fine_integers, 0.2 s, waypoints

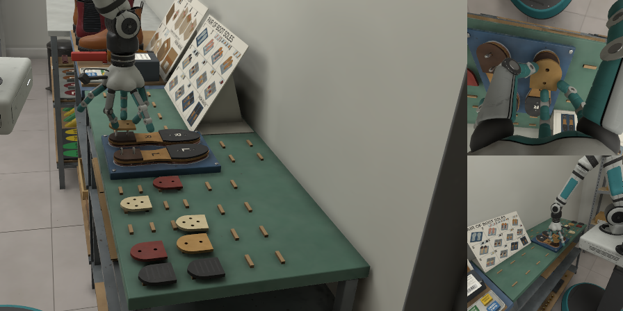R 393 150 88, 0 0 -100, 61 79 0, 47, tips 0 -32 148, 111 -36 130, 19 25 148, -19 25 148, -112 -37 129. Base. Camera 393 -1233 641, 19 89 -42, 98 -18 8
39298,14994,8799,10185,29675,-33,4662,0,-3171,14767,11102,-3614,12962,1858,2495,14775,-1916,2451,14787,-11163,-3654,12931,0,0,0

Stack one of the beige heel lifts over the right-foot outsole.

39316,14958,8718,10192,29683,-5,3202,0,-1435,13992,11203,-3609,12962,564,923,13813,-612,1191,14004,-11166,-3664,12923,-1,-7,0
